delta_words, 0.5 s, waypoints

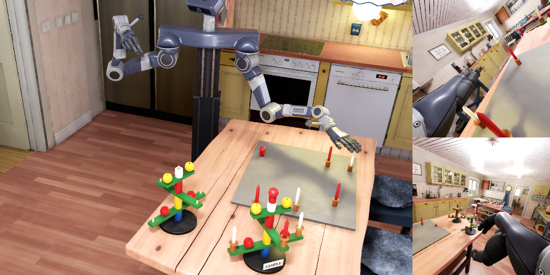R -284 590 1962, 55 74 -38, -6 -42 -90, 46, tips 15 16 125, 23 77 126, 6 78 126, -10 40 66, -21 39 59. L 661 964 1714, 20 88 -43, -36 47 80, 29, tips 56 -104 74, 27 -143 97, 4 -153 102, -18 -145 98, -40 -122 86. Base. Camera 1063, 2 46 89, 100 -4 0

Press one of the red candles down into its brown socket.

R right 1 near 1 open 1t500500500m500500500r500501499l500501499 L left 31 down 23 away 8 cw 4 close 1t500500500i500500500m500500500r500500500l500500500 B500500500
